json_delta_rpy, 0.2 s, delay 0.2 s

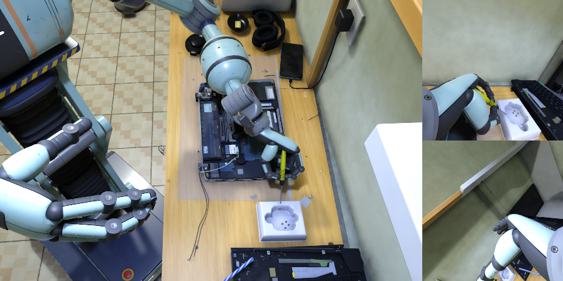R 506 -37 492, 7 94 -32, 99 -10 -8, 96, tips 15 -12 123, 21 106 124, 4 106 125, -13 107 122. L 587 296 67, 49 -51 -71, -71 -70 0, 0, tips 20 -35 107, 21 -55 108, 7 -45 63, -10 -43 56. Camera 707 -103 814, -36 41 -84, 74 67 1

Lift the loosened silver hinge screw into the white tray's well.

{"left": {"position": {"x": -1.1, "y": 0.4, "z": 2.3}}}
